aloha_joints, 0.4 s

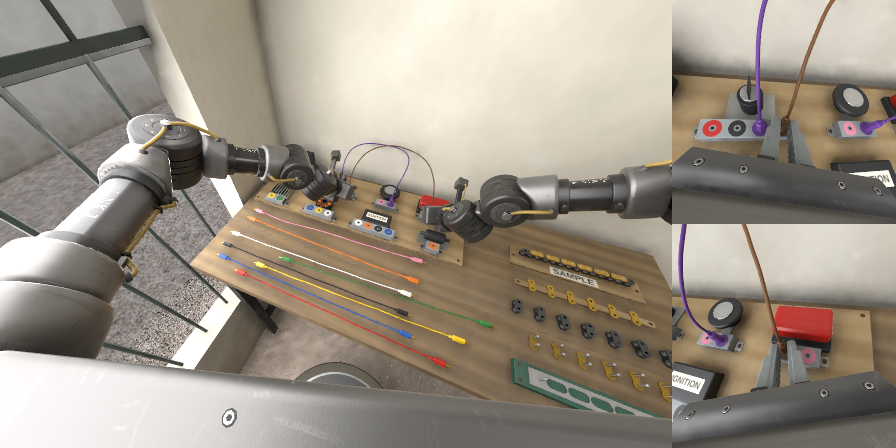R joints 96 39 -124 114 -34 -51 -37, 615 -244 60, 75 5 -67, 7 -100 1, 11. L joints 88 14 -113 84 -26 -29 -60, 698 14 59, 66 -37 -66, -49 -87 0, 11. Torso joints 736. Base. Camera 124 7 577, 63 5 -78, 8 -100 0
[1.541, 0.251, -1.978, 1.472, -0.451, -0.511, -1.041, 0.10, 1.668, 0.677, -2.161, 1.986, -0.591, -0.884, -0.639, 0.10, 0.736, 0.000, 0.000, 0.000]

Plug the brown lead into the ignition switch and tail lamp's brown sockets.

[1.526, 0.244, -1.984, 1.450, -0.440, -0.501, -1.053, 0.00, 1.649, 0.674, -2.165, 1.966, -0.563, -0.877, -0.664, 0.00, 0.736, 0.000, 0.000, 0.000]
